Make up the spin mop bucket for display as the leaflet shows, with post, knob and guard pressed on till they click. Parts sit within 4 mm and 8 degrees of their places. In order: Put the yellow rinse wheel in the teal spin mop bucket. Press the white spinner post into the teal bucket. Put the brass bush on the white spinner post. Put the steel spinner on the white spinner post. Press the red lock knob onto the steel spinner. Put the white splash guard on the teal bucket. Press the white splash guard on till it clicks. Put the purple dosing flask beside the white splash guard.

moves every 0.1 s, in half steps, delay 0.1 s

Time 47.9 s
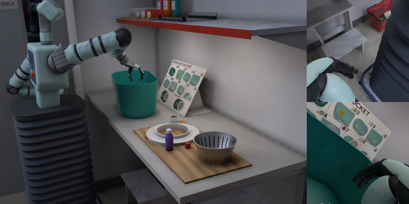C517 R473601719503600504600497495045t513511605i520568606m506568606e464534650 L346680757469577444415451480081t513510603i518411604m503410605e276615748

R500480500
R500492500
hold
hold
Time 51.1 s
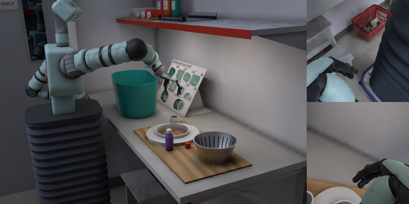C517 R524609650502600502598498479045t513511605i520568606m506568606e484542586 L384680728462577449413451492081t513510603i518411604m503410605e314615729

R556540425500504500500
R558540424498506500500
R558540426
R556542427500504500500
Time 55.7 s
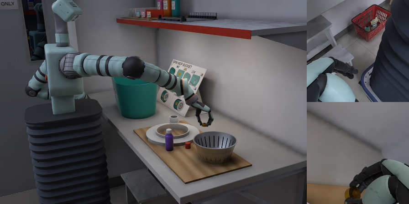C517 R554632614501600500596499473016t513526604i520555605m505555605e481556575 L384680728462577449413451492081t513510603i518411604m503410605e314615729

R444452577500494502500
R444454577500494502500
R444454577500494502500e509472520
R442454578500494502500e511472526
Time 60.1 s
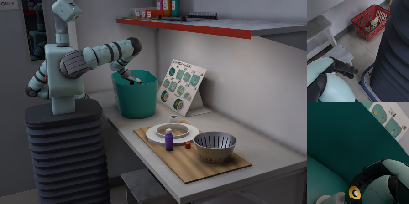C517 R473625720501600500600499501016t513526604i520554605m506555605e475548658 L384680729462577449413451492081t513510603i518411604m503410605e314615729

R498508498
R498508498
R498508498
R498508496
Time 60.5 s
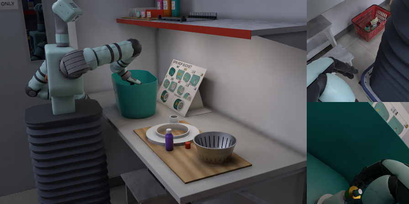C517 R473627720501600500600499501016t513526604i520554605m506555605e475549659 L384680729462577449413451492081t513510603i518411604m503410605e314615729

R498508496
R500508498
R500508498
R498508498
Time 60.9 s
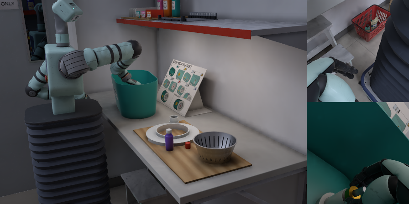C517 R473630720501600500600499501016t513526604i520554605m506555605e475551659 L384680729462577449413451492081t513510603i518411604m503410605e314615729

R498506498
hold
hold
Rt501508498i499496499m500496499
Rt500503500i500499500m500498500
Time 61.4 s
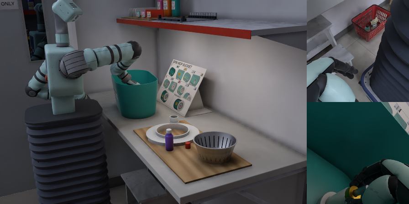C517 R472631720501600501600499501017t513526604i520555605m505556605e475552659 L384680729462577449413451492081t513510603i518411604m503410605e314615729

Rt500499500i500501500m500501500
Rt500499500i500501500
Rt500498500i500502500m500502500
Rt500497500i500502500m500503500
Rt500496500i500504500m500505500
hold
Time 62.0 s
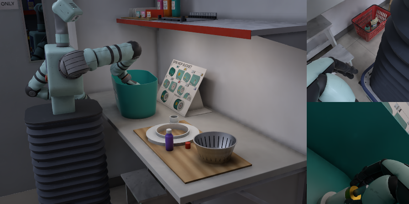C517 R472631720501600501600499501022t513523604i521557605m505558605e475552659 L384680729462577449413451492081t513510603i518411604m503410605e314615729

Rm500502500
Rt500498500
Rt500498500
Rt500498500i499501500
Rt500498500
hold
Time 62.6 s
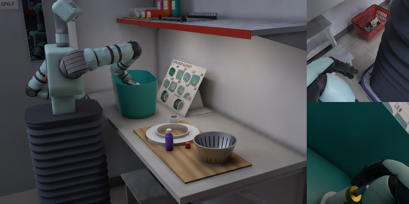C517 R472631720501600501600499501029t512519604i520561605m505561605e475552659 L384680729462577449413451492081t513510603i518411604m503410605e314615729

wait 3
R500498496
R500498494
R500498494
hold
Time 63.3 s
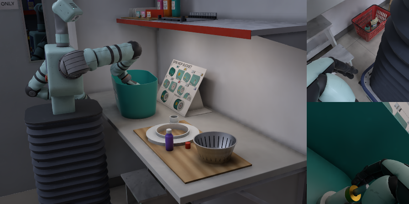C517 R472631720501600501600499501031t512518604i520561605m505561605e475552659 L384680729462577449413451492081t513510603i518411604m503410605e314615729

hold
R500462498t500496500i500503500m500503500
R500424498t500491500i500509500m500508500
R498404498i500508500
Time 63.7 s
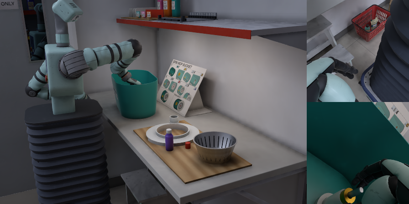C517 R473626720501600501600499501034t512516604i520563605m505563605e476550659 L384680729462577449413451492081t513510603i518411604m503410605e314615729

R500396494
R508396482e503438468
R517406466
R534432441
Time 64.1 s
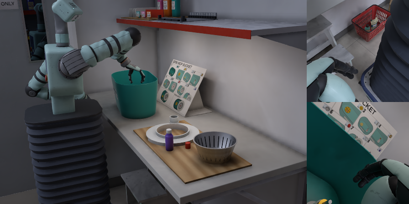C517 R474604717501600501600499501047t512509604i520569605m505569605e476535653 L384680729462577449413451492081t513510603i518411604m503410605e314615729

R548462419498502502500
R554484409
R556496407
R554500407498502500500e527512401
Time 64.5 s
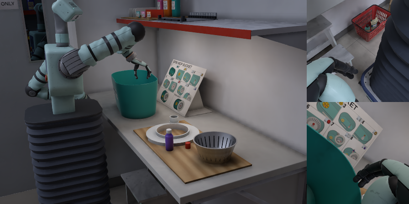C517 R484597700500600501600500501048t512509604i520569605m505569605e482528635 L384680728462577449413451492081t513510603i518411604m503410605e314615729

R554502405
R554500405
R554500407
R554500407500502500500
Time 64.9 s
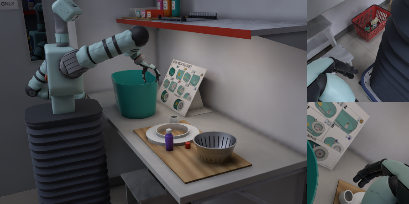C517 R497597680500600501600500500048t512509604i520569605m505569605e486531612 L384680729462577449413451492081t513510603i518411604m503410605e314615729

R554502407
R552504407
R552506407498502500500
R550510407
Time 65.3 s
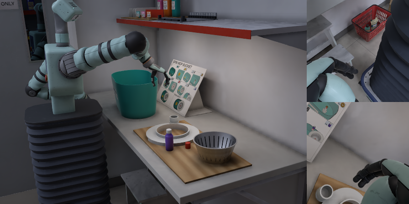C517 R509599659500600501600500499048t512509604i520569605m505569605e484535589 L384680728462577449413451492081t513510603i518411604m503410605e314615729

R548512409
R548516409
R548518409500502498500
R546518407
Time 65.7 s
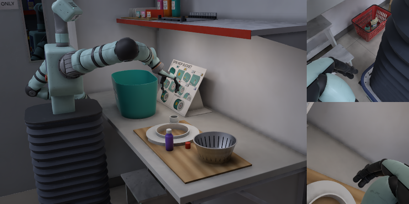C517 R521603639500600500600500498048t512509604i520569605m505569605e476539572 L384680728462577449413451492081t513510603i518411604m503410605e314615729

R546518407
R548518409
R548518409500502500500
R548518409
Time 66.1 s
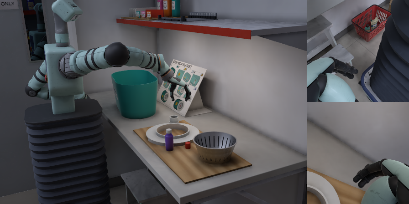C517 R531607618500600500600500498048t512509604i520569605m505569605e468542560 L384680728462577449413451492081t513510603i518411604m503410605e314615729

R546518409
R546518409
R548518409498502498500
R548518409
